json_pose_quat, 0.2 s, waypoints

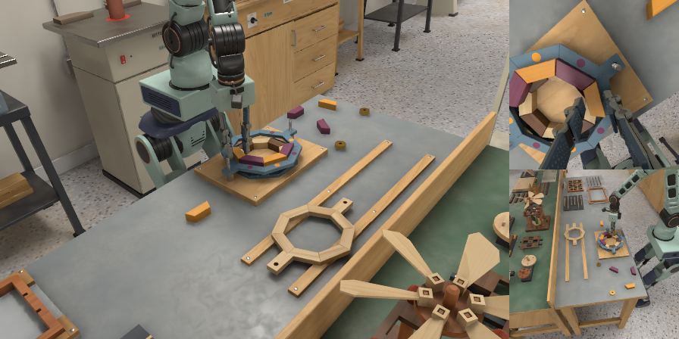R 365 -137 79, -1 0 -100, -37 -93 0, 34. Base. Camera 1081 -785 662, -59 58 -56, 73 68 -5
{"arm": {"position": [0.365, -0.137, 0.079], "rotation": [0.001, -0.983, 0.186, 0.003], "gripper": 0.034}, "base": [0.000, 0.000, 0.000]}

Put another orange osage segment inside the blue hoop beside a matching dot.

{"arm": {"position": [0.369, -0.149, 0.108], "rotation": [0.001, -0.992, 0.129, 0.002], "gripper": 0.038}}
